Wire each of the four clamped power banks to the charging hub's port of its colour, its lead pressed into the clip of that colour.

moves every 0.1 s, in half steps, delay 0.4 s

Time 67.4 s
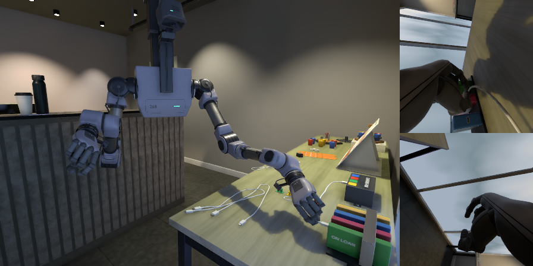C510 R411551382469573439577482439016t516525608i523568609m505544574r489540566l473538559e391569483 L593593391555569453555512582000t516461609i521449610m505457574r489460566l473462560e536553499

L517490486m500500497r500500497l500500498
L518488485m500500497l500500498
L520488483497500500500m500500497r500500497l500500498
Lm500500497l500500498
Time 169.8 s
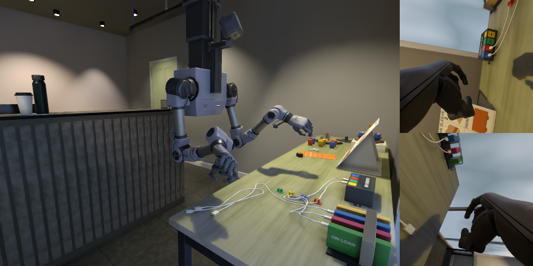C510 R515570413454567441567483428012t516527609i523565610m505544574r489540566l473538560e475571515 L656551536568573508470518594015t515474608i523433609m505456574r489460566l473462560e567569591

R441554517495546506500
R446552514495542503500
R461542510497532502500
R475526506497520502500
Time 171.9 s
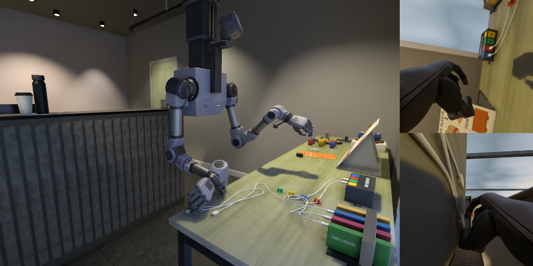C510 R489601421422559478511478403013t516527609i523566610m505544574r489540566l473538560e466571513 L656551536568573508470518594015t515474608i523433609m505456574r489460566l473462560e567569591

hold
Rt501504500i499497500
Rt501505500i499495500
hold
Rt501503500i499495500
Ri500495500
Rt501502500i500495500
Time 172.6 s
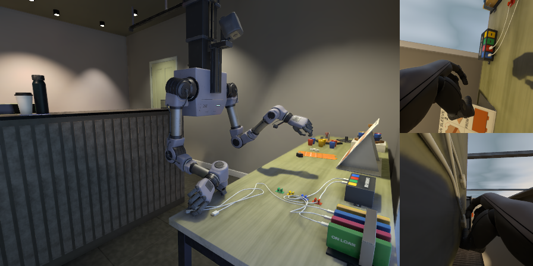C510 R489602421422559478511478403011t514528608i522564610m505544574r489540566l473538560e466571513 L656551536568573508470518594015t515474608i523433609m505456574r489460566l473462560e567569591

Rt501503500i500495500
Rt500503500i500499500
Rt501505497i500494496m500500499r500500499l500500499
Rt502511494i499488492m500500497r500500497l500500497
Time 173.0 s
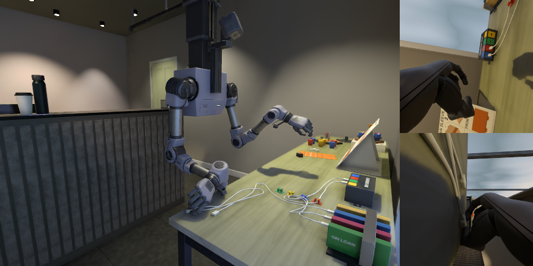C510 R489602421423559478511478403004t515532608i522559610m505544574r489540566l473538560e466571513 L656551535568573508470518594015t515474608i523433609m505456574r489460566l473462560e567569591

Rt503516491i499483489
Rt502511494i499488493m500500497r500500497
R500502500t501506497i499493496m500500497r500500497l500500498
R500504500t501508496i499492495m500500497l500500498
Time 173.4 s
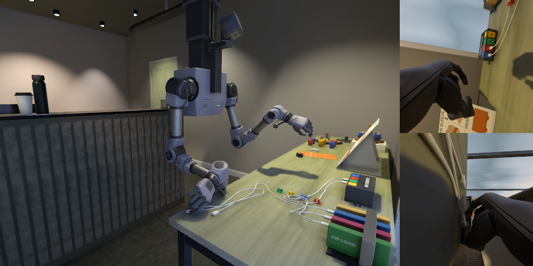C510 R489602421423559478511478403001t515534608i522557609m505544574r489540566l473538559e466571512 L656551536568573508470518594015t515474608i523433609m505456574r489460566l473462560e567569591

R501506502t501507497i499493496m500500497r500500497l500500498
Rt502509496i499491495m500500497r500500497l500500498
Rt502511495i499490494m500500497l500501498
Rt502513494i499488493m500500497r500501497l500501498
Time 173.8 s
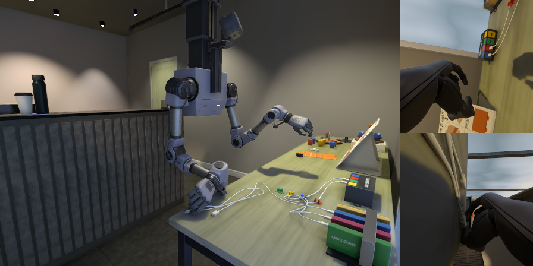C510 R489602421422559478511478403001t515534608i522556609m505544570r489540562l473538556e466571512 L656551536568573508470518594015t515474608i523433609m505456574r489460566l473462560e567569591

Rt503515493i499487492m500500497l500501498
Rt503516492i499485491l500501498
Rm500501498r500501499
R501502502501500502500t504518491i499484490l500501499
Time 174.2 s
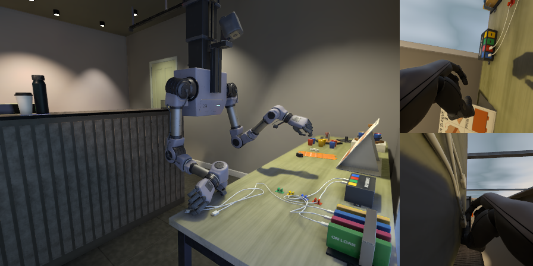C510 R489602421422559478511478403001t515534608i522556609m505544566r489540559l473538554e467571513 L656551535568573508470518594015t515474608i523433609m505456574r489460566l473462560e567569591

R501496502501500504500r500501499l500501499
R501478502498500511500
R501454502497500520500t503515492i499485491r500501499
R502434499494500526500t502510495i499489494
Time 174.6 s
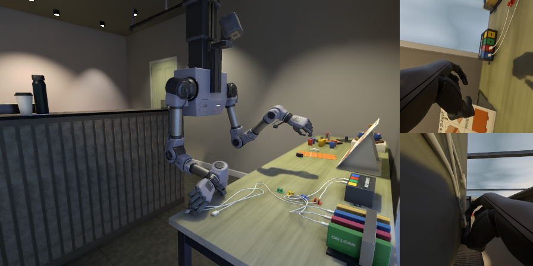C510 R489602421422559478511478403002t515534608i522556609m505544563r488542557l472539551e467571513 L656551535568573508470518594015t515474608i523433609m505456574r489460566l473462560e567569591

R503420500492500530500t501507497i499492496
R503428500494500526500t501508496i499491495
R500448500495500521500t502510495i499490494
R500470500496500512500i499491495
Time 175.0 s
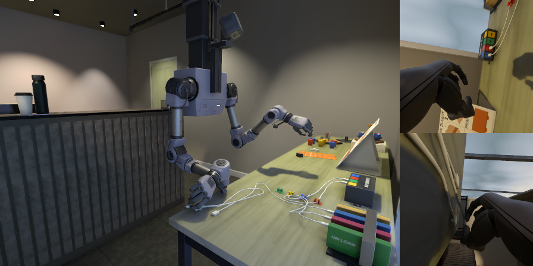C510 R489595422417550477513478403001t515534608i522556609m505545563r488543556l472540551e468571512 L656551536568573508470518594015t515474608i523433609m505456574r489460566l473462560e567569591

R500486500t502508497i499492496
hold
hold
R508500494501494502500t502508496
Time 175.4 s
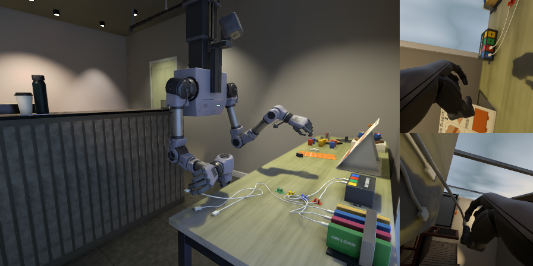C510 R489581421409534475518476405002t515534608i522556609m505545563r488543555l472540551e470571512 L656551536568573508470518594015t515474608i523433609m505456574r489460566l473462560e567569591

R519500489501486502500
R533500481500472500500
R544498476502462499500
R551498471503456500500t502509496i499492495
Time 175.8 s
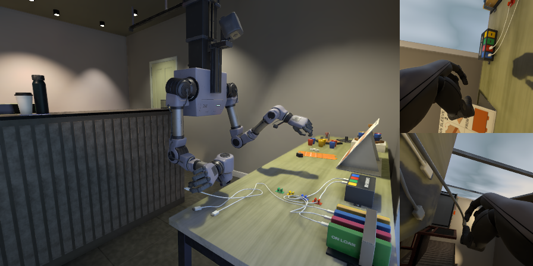C510 R489580421409533474518476405002t515534608i522556610m505545563r488543555l472540551e470571512 L656551536568573508470518594015t515474608i523433609m505456574r489460566l473462560e567569591

R553498468503454500500t502511495i499490494
R553498465502452499500t502513494i499488493
R552498466502452499500t503514493i499487492
R552498466503452500500t503516491i499485490
